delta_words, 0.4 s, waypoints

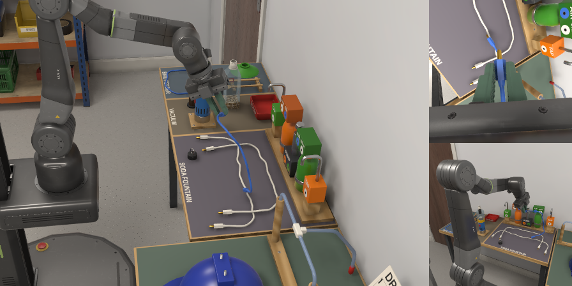R 49 915 1383, 44 90 -2, 89 -44 -11, 13. Base. Camera 1209, 2 60 80, 100 -3 0

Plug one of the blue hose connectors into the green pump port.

R right 43 down 72 away 22 tipaway 18 cw 30 tipright 3 close 13
